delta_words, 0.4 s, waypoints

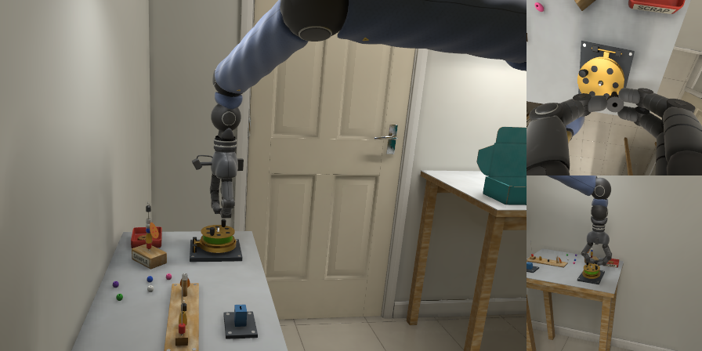R -89 408 1147, 0 100 -1, -25 1 97, 15, tips 0 -21 159, 15 16 159, -15 16 160. Base. Camera 505, 1 25 97, 100 -5 0

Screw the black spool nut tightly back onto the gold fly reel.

R left 4 down 3 near 12 ccw 17 close 14t500504498i500497498m500495498 B500500500
